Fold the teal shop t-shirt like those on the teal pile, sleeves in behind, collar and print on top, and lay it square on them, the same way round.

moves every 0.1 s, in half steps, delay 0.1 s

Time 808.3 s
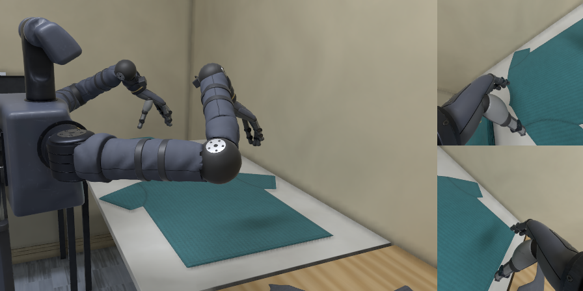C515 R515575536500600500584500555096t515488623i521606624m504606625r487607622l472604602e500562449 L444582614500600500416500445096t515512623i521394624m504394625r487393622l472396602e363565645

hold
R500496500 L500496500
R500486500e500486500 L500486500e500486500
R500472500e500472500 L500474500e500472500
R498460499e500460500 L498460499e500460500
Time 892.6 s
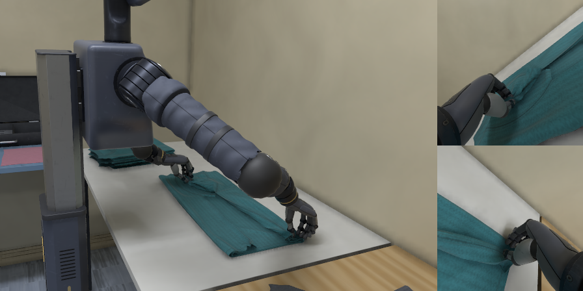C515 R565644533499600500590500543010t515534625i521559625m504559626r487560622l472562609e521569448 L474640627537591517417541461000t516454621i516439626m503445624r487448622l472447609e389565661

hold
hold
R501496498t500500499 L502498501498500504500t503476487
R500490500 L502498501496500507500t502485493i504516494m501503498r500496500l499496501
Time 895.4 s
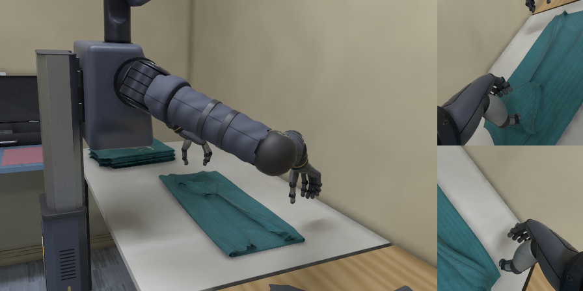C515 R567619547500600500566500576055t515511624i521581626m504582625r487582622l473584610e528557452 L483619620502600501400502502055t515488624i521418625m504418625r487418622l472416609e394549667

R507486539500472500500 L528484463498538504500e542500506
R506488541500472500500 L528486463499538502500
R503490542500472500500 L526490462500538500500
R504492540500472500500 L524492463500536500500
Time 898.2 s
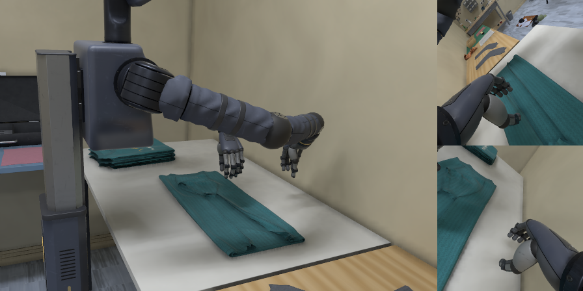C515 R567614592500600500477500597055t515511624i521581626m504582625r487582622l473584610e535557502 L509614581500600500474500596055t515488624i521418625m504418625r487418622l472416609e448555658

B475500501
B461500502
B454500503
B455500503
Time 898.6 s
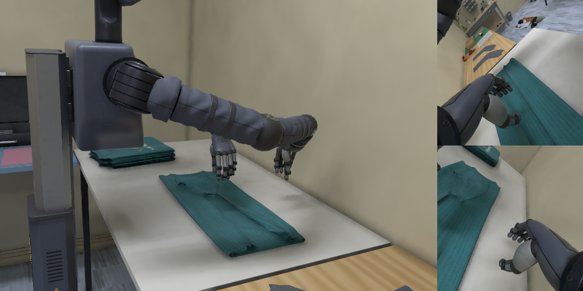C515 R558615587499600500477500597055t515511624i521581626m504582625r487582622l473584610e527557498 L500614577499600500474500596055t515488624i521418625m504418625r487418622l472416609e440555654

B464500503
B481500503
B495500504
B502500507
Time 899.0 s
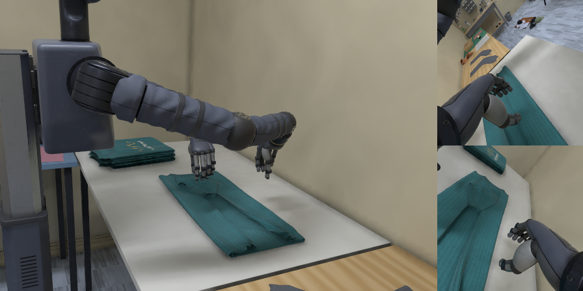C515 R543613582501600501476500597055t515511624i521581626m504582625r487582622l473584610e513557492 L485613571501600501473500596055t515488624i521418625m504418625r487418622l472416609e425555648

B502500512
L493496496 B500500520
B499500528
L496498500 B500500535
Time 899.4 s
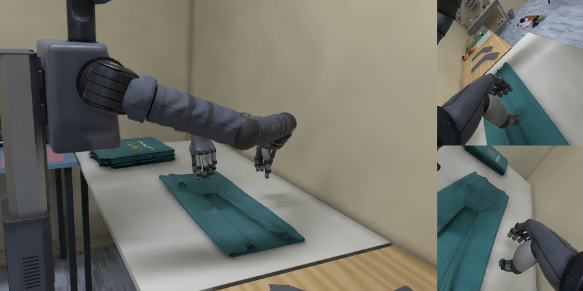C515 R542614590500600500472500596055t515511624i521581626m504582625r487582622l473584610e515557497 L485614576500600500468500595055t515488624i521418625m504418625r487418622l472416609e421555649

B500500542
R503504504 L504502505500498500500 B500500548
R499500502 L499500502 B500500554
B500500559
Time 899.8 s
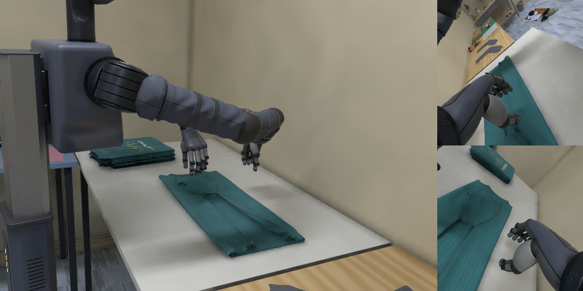C515 R532614608500600500460500591055t515511624i521581626m504582625r487582622l473584610e516557511 L477614587500600500456500590055t515488624i521418625m504418625r487418622l472416609e405555651

B500500564
R499500502 B500500569
B500500573
B500500576
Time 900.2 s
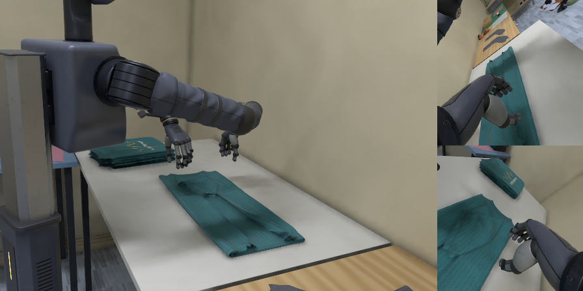C515 R512614633500600500443500582055t515511624i521581626m504582625r487582622l473584610e516557534 L462614601500600500439500579055t515488624i521418625m504418625r487418622l472416609e380555650

B500500579
R496498498 B499500582
L498500499 B499500584
B500500586
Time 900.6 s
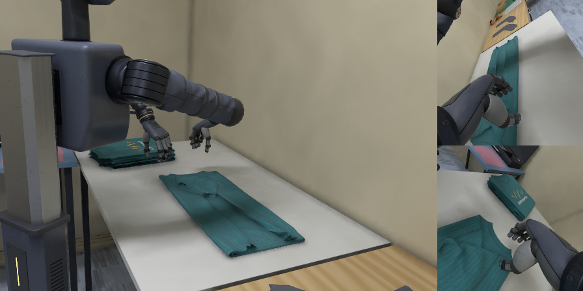C515 R481614657500600500425500566055t515511624i521581626m504582625r487582622l473584610e509557561 L441614614500600500422500563055t515488624i521418625m504418625r487418622l472416609e350555643

R500500500 B500500587
B500500587
B500500586
B500500585
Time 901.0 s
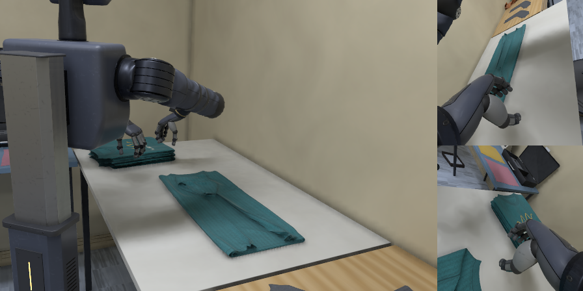C515 R444614674500600500411500545055t515511624i521581626m504582625r487582622l473584610e494557588 L415614622500600500409500541055t515488624i521418625m504418625r487418622l472416609e320555627

B500500583
B500500581
B500500578
B499500575
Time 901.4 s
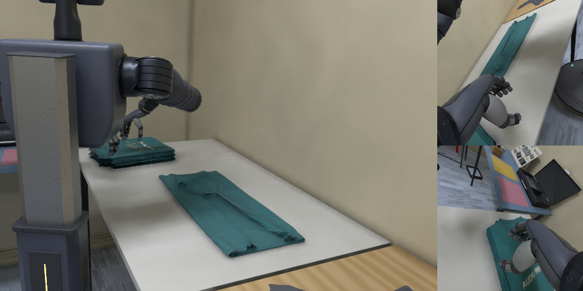C515 R405614681500600500402500522055t515511624i521581626m504582625r487582622l473584610e474557610 L390614624500600500402500517055t515488624i521418625m504418625r487418622l472416609e296555605

B499500571
B500500567
B500500562
R502500501 B500500557
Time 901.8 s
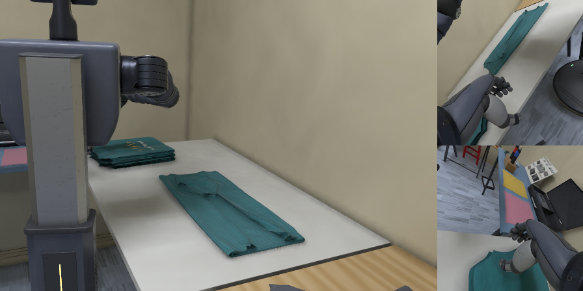C515 R371614678500600500400500501055t515511624i521581626m504582625r487582622l473584610e453557625 L368614620500600500400500497055t515488624i521418625m504418625r487418622l472416609e280555581

B500500551
B500500545
R503500499 B500500539
B500500533
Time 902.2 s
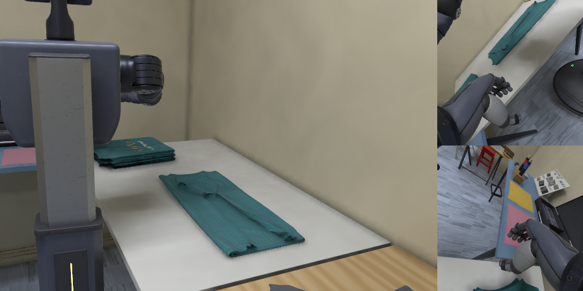C515 R348614673500600500401500486055t515511624i521581626m504582625r487582622l473584610e436557632 L354614614500600500402500482055t515488624i521418625m504418625r487418622l472416609e272555562

L502500501 B500500526
R502500501 B500500518
B500500511
R504498502 L504498502500502500500
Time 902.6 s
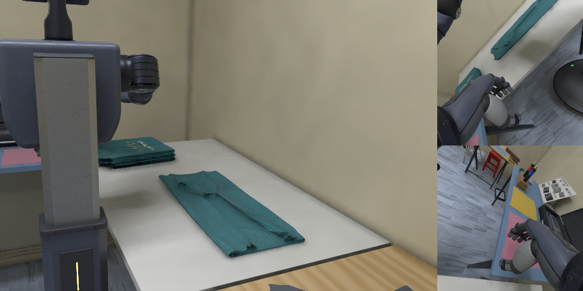C515 R338614669500600500402500479055t515511624i521581626m504582625r487582622l473584610e427557635 L347614611500600500403500475055t515488624i521418625m504418625r487418622l472416609e269555552

B506500501
B516500500
B529500500
B540500499
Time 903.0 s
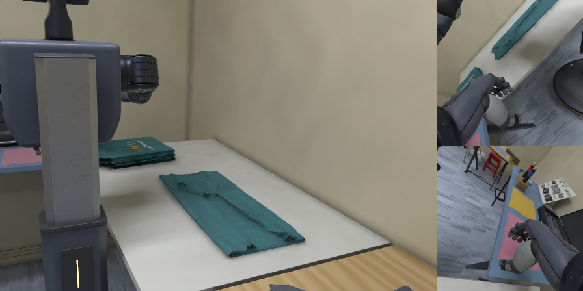C515 R336613672500600501402500479055t515511624i521581626m504582625r487582622l473584610e425557638 L346613614500600501403500475055t515488624i521418625m504418625r487418622l472416609e268555554

B549500498
B556500498
B561500499
B564500499
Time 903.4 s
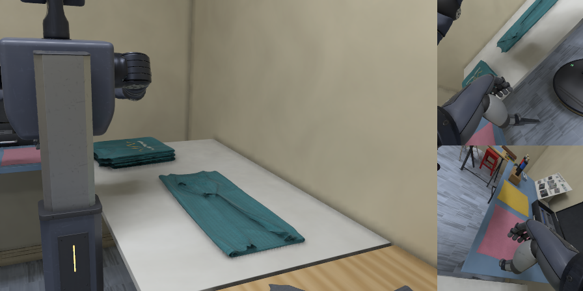C515 R327614693500600500402500479055t515511624i521581626m504582625r487582622l473584610e417557656 L337613635500600500403500475055t515488624i521418625m504418625r487418622l472416609e260555572

R500502500 B564500499
B562500499
B558500500
L502500496 B551500500
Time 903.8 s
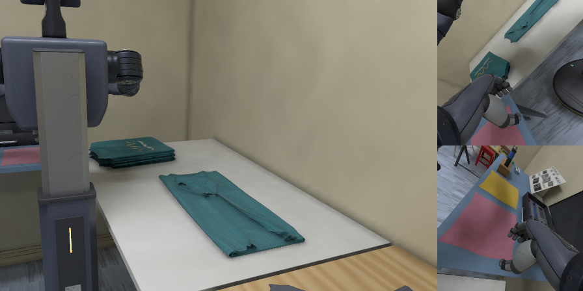C515 R316614718500600500402500479055t515511624i521581626m504582625r487582622l473584610e407557681 L326614660500600500403500476055t515488624i521418625m504418625r487418622l472416609e249555597

B542500500
B532500500
B521500500
B510500500
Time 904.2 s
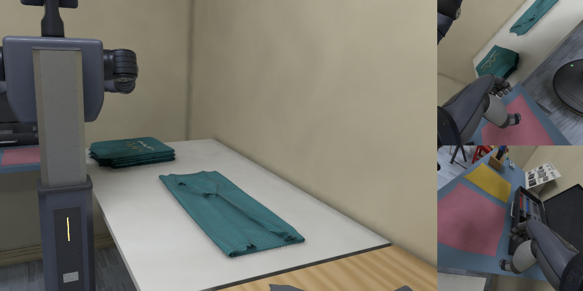C515 R310614733500600500402500479055t515511624i521581626m504582625r487582622l473584610e399557698 L319614675500600500403500476055t515488624i521418625m504418625r487418622l472416609e242555614

hold
hold
hold
hold
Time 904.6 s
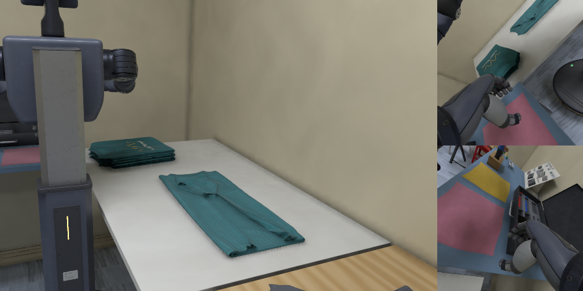C515 R310614734500600500402500479055t515511624i521581626m504582625r487582622l473584610e398557700 L319613676500600500403500476055t515488624i521418625m504418625r487418622l472416609e241555617

hold
B500500498
B500500493
B500500486
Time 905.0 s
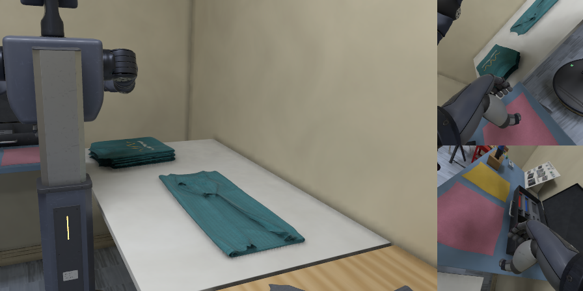C515 R310614734500600500402500480055t515511624i521581626m504582625r487582622l473584610e399557700 L319614676500600500403500476055t515488624i521418625m504418625r487418622l472416609e241555617

B500500477
B500500469
R504500502 L504500502 B500500461
B500500455
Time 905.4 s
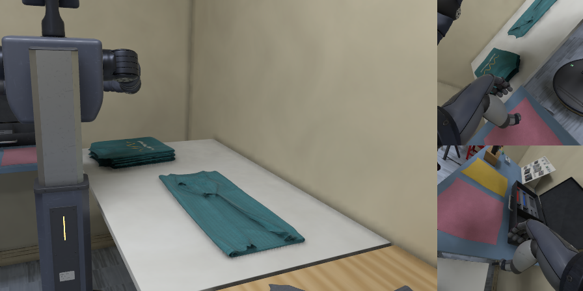C515 R321614738500600500401500487055t515511624i521581626m504582625r487582622l473584610e406557698 L326614680500600500401500483055t515488624i521418625m504418625r487418622l472416609e243555624

B500500448
B500500442
B500500436
R503500499 B500500431
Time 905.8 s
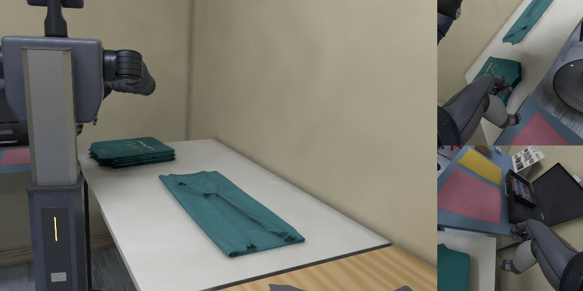C515 R346614744500600500400500503055t515511624i521581626m504582625r487582622l473584610e422557691 L342614685500600500400500499055t515488624i521418625m504418625r487418622l472416609e250555643

B500500427
B500500423
B500500420
B500500417
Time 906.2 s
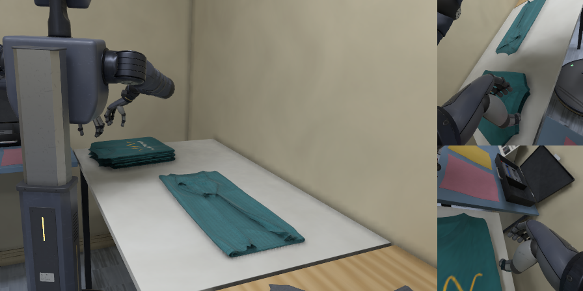C515 R382614745500600500403500525055t515511624i521581626m504582625r487582622l473584610e444557677 L365614688500600500402500521055t515488624i521418625m504418625r487418622l472416609e266555666

B500500416
L503500499 B500500415
B500500414
B500500415
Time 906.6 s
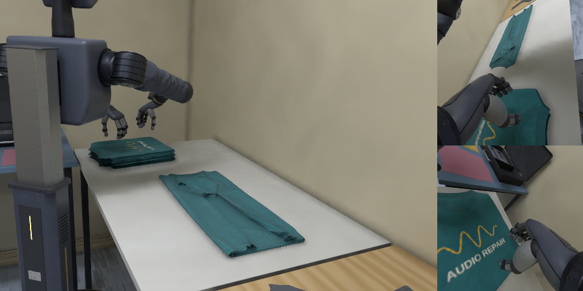C515 R421614736500600500412500548055t515511624i521581626m504582625r487582622l473584610e465557655 L391614686500600500411500545055t515488624i521418625m504418625r487418622l472416609e289555689

B500500417
B500500419
R500500500 B500500422
B500500426
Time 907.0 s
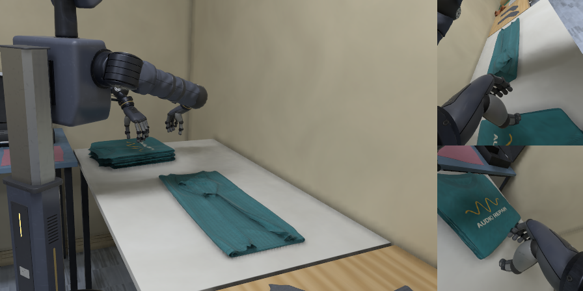C515 R457614718500600500426500568055t515511624i521581626m504582625r487582622l473584610e479557629 L415614677500600500424500565055t515488624i521418625m504418625r487418622l472416609e318555705

B500500430
B500500435
L497498501 B500500441
R497498501 B500500448
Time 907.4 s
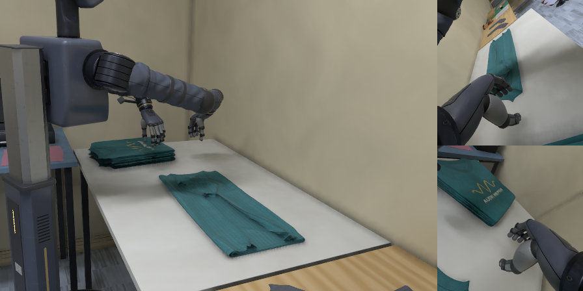C515 R482614698500600500442500581055t515511624i521581626m504582625r487582622l473584610e486557605 L433614666500600500439500579055t515488624i521418625m504418625r487418622l472416609e344555713

L497500501 B500500454
B500500461
B500500469
R499500502 B500500477
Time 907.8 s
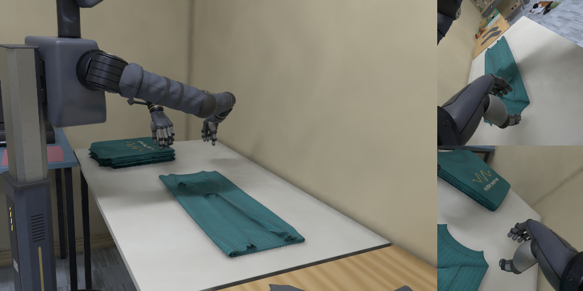C515 R496614682500600500453500588055t515511624i521581626m504582625r487582622l473584610e488557588 L443614657500600500450500586055t515488624i521418625m504418625r487418622l472416609e362555715

B500500485
R496500503 L498500504 B500500492
hold
hold
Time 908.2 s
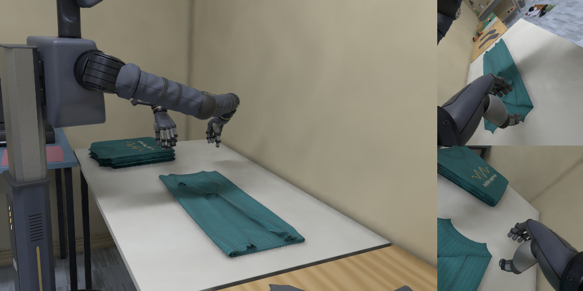C515 R499614677500600500456500590055t515511624i521581626m504582625r487582622l473584610e488557583 L446614654500600500453500588055t515488624i521418625m504418625r487418622l472416609e369555715

hold
hold
R502506492t500498500i500503500m500503500r500503500l500503500 L504506493498502499500t500503500i500497500m500498500r500497500l500497500
R506514485500502500500 L506514488498504499500
R507522479502504501500r500502500 L509520482496504498500
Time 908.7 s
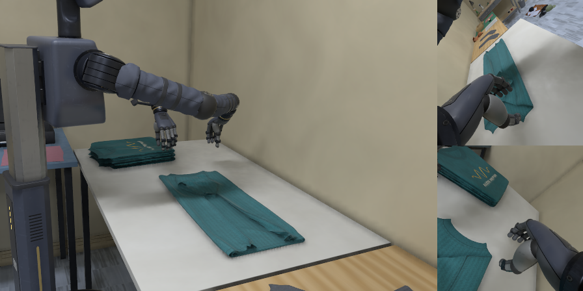C515 R499614677500600500456500590056t515511624i521582626m504582625r487583622l473586610e488558582 L446614654500600500453500588056t515488624i521417625m504417625r487417622l472415610e369556715

R507526477 L513524480496504498500
R507532477502502501500 L513530480496504498500
R507534477502502501500 L511534479496506498500
R507538477500502500500 L509538482496506498500
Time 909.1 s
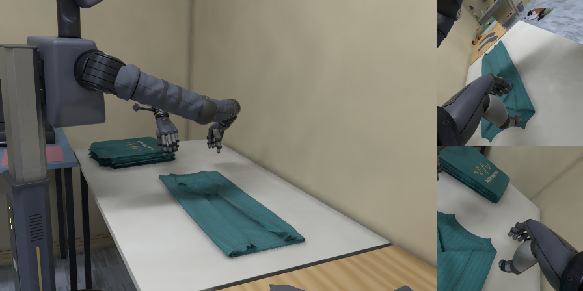C515 R501620672500600501458499591060t515510624i521584626m504584625r487585622l473587610e489561577 L448619650501600497456503590060t515491624i521415625m504416625r487415622l472413609e372560713

R507540479500502500500 L511540483496504498500
R506542483 L510542485498502499500
R506542485500502500500 L507542486498502499500
R503542490 L506544489
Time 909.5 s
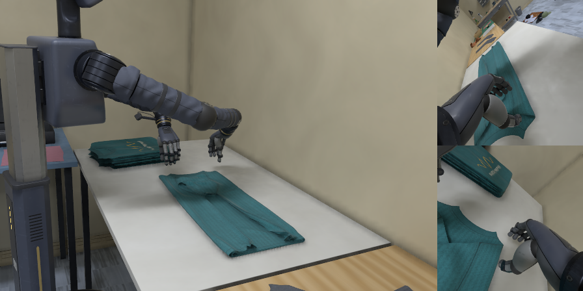C515 R502629668500600501459499591060t515510624i521584626m504584625r487585622l473587610e488566574 L450628646502600495459505591060t515491624i521415625m504416625r487415622l472413609e375565709

R502542492 L503544490
R501540494 L503540495e508514488
R503538495 L502538496
R501532498 L502534496
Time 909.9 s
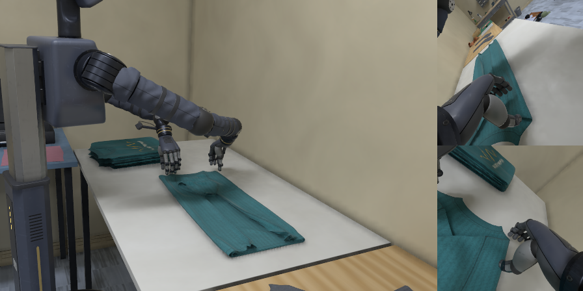C515 R503638666500600501460499592060t515510624i521584626m504584625r487585622l473587610e485570575 L451637644502600494460506591060t515491624i521415625m504416625r487415622l472413609e376570706

R501528498 L499530497
R500516500 L498518499
hold
hold
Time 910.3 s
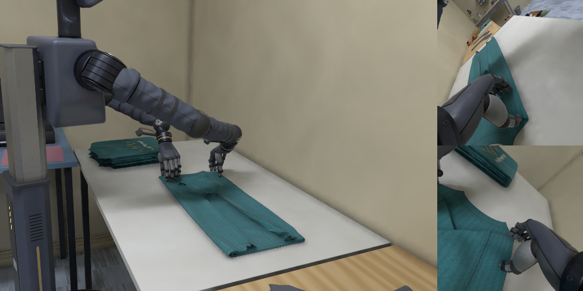C515 R503643666499600501460499592060t515510624i521584626m504584625r487585622l473587610e483572577 L451643643502600494460506591060t515491624i521415625m504416625r487415622l472413609e377573704

hold
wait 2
R500502500 L500502500
R500506500 L500506500
R498510499 L500508500
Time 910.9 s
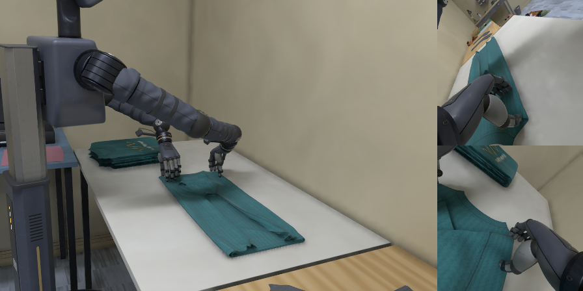C515 R503643666500600501460499592060t515510624i521584626m504585625r487585622l473587610e483572577 L451643643502600495460506591060t515491624i521415625m504416625r487415622l472413609e377573704

R498512499 L500508500
R500512500 L501506498
R500512500 L501504498
L500506500
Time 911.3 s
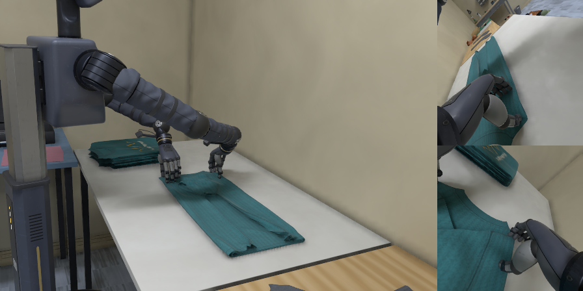C515 R503645666500600502460499592060t515509624i521584626m504584625r487585622l473587610e482573578 L451645643502600494460506591060t515491624i521415625m504416625r487415622l472413609e377574704

R501512498
Rt500500501 L502506501
Lt501500501i500500501
R499512497501500503500 L500506500
Rm500501501 L500508500
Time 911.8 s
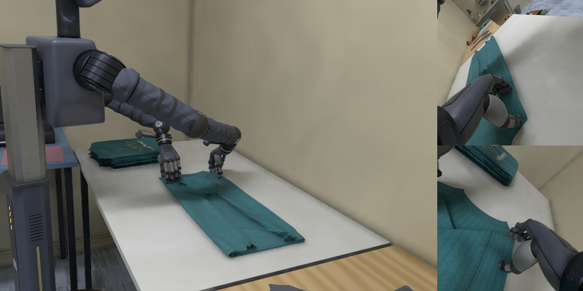C515 R503645666500600501460499592060t515509625i521584626m504584625r487585622l473587610e482573578 L452645643502600495460506591060t515491624i521415625m504416625r487415622l472413609e377574704

Rt500501500
Rm500501501
Lt501500500
R501512498m500502500
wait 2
Li500500499
hold
Lm501499500
Lt501500500
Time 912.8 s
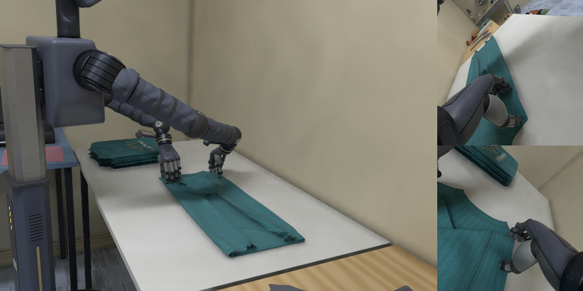C515 R503645666500600501460499592061t515509625i521584626m504585625r487585622l473587610e482573578 L452645643502600495460505591061t515491624i521416625m504416625r487415622l472413609e377574704

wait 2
Rt500503500i500499500m500499500r500494500l500494500 Lt501497500i500502501m500501500r500507500l501507500
Rt501510500i500495500m500497500 Lt500491500i500505501m500502500
R501514498t501517498i500492499m500495499 Lt501486499i500508500m500504500
Rt501518498i500492499r500498500l500498499 Lt501487499i500508499r500502500l500502500
R498512499t501518497i500492499m500494499r500496500l500496500 L499508502t501489499i500508499m500506499r500504500l500503500
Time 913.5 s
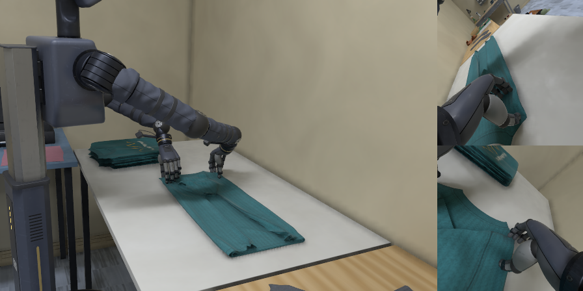C515 R504645666500600501460499592053t515513624i521579625m504582625r487580622l473581610e482573578 L452645643502600495460505591051t515485624i521420626m504417625r487421622l473420610e377574704

Rt500509499i500495500m500495500r500494500l500495500 L501508503t500495500m500505500r500506500l500505500
Rt500503500m500495500r500494500l500494500 Lt500499500m500504500r500506500l500505500
Rt500499501m500496501r500494500l500495500 L499508502m500503500r500505500l500505500
Rt500499501i500500501m500498501r500497500 Lt500502500r500502500l500502500
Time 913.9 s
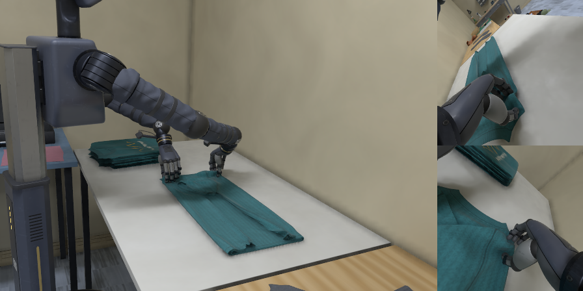C515 R503645666499600502460498592034t515525623i521572625m504576624r487574622l473576609e482573578 L452645643503600495460506591037t516476623i521426625m504423625r487427622l473425610e377574703

Rt500495501i500503500m500501500r500502500l500503500 Lt500505501i500499500m499500500r500497500l500497500
Rt500492501i500506500m500504500r500508500l500507500 Lt500508501i500496500m500498500r500492500l500493500
Rt500490501i500506500r500508500l500508500 Lt500509501i500495500m500497500r500492500l500492500
Rt500490501m500504501 Lt500510501i500495501m500497501
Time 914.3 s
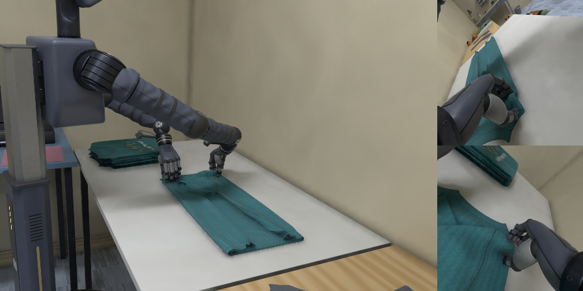C515 R503645666499600502460498592038t515523623i521575625m504576625r487574622l473577609e482573578 L452645643503600494460506591038t515477623i521425625m504423625r487425622l473423610e377574703

Rt500490501 Lt500510501i500496501
Rt500490501m500502501 L499510502500502500500t500510501i500497501m500498501
Rt500490501m500502501 Lt500509501
R502514496t500493501i500499500m500500501r500499500l500498500 Lt500506501i500501500m500501500r500501500l500502500
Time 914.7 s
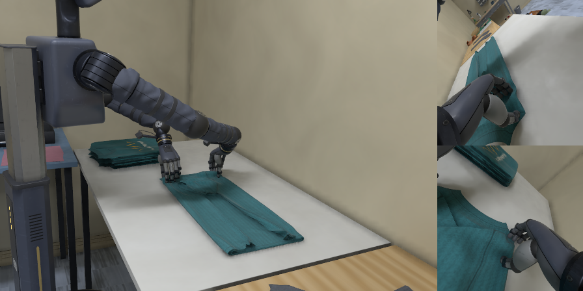C515 R503645666499600502460498592047t515517624i521579625m504579625r487579622l473582609e482573578 L452645643503600495460506591048t515483624i521420626m504421626r487421622l473418610e377574703

Rt500498501r500496500 L500510504t500498500r500506500l500506500
Rt500505500i500497500m500499500r500494500l500494500 Lt501492499i500504499m500503499
R503514495t501511499i500495500m500498499 Lt501489499i500506499m500503499
R502512496t501517497i500492499m500495498 L499508502t501484497i500509499m500505499
